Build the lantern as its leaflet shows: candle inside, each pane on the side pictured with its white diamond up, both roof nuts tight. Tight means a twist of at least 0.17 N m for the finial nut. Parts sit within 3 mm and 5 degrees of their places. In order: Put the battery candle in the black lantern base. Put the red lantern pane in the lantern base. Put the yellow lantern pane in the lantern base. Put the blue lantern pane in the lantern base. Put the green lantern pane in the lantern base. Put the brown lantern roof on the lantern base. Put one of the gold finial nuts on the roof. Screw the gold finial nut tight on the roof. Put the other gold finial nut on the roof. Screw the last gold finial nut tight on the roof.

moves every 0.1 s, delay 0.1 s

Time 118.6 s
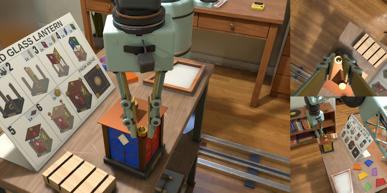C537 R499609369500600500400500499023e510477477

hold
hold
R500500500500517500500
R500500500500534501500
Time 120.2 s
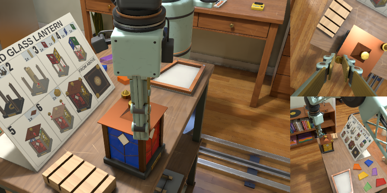C537 R499609369500600500518500598023e510477477

R500500500500543500500
R500500500500543500500
R500500500500542500500
R500500500500540500500
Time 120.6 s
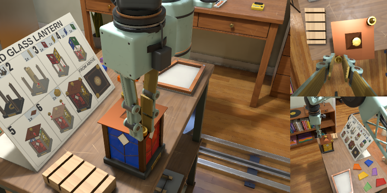C537 R499609369500600500572500569024e510477477

R500500500500529500500
R500500500500513500500
hold
hold
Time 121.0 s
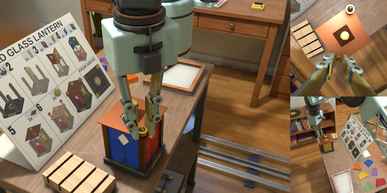C537 R499609369500600500593500536024e510477477

R500500500500500500520
hold
hold
hold
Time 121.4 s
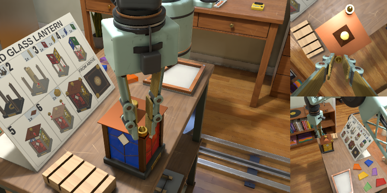C537 R499609369500600500593500536033e510477477

hold
hold
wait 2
R500486500
R500471500
